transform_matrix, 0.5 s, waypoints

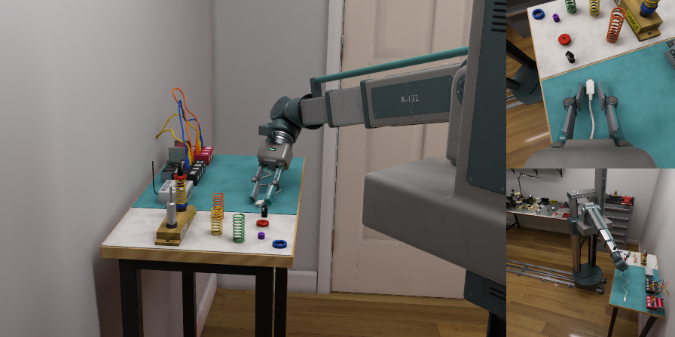R 608 64 21, -36 64 -68, 87 50 0, 26. Base. Camera -562 971 550, 76 -57 -30, -60 -80 1
matrix: -0.339 0.868 -0.362 0.608 0.589 0.496 0.638 0.064 0.734 0.004 -0.680 0.021; gripper: 0.026
base: 0.000 0.000 0.000

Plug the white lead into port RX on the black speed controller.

matrix: -0.340 0.868 -0.361 0.608 0.589 0.496 0.638 0.065 0.733 0.004 -0.680 0.020; gripper: 0.000
